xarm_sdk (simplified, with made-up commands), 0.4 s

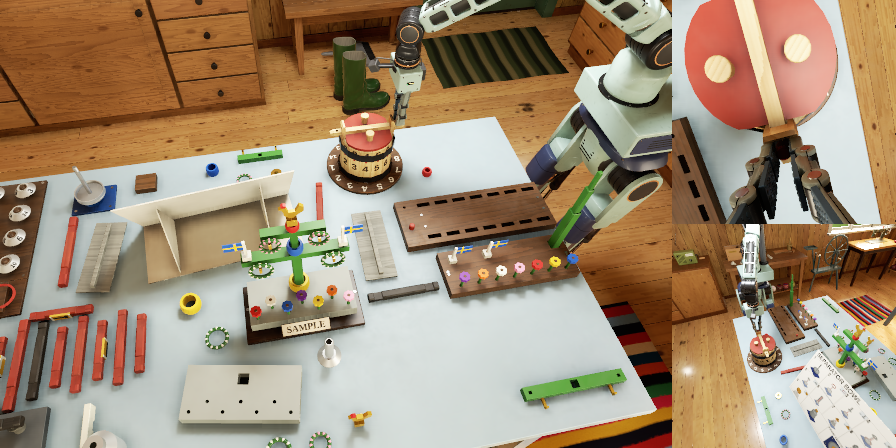R 600 -129 163, 0 -1 -100, 0 -100 1, 13. Base. Camera 973 871 1108, -11 -57 -81, -98 19 0
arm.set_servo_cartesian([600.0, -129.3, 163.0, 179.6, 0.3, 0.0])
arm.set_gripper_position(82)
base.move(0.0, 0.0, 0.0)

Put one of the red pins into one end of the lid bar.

arm.set_servo_cartesian([600.1, -129.2, 164.4, 179.8, 0.1, 0.1])
arm.set_gripper_position(0)
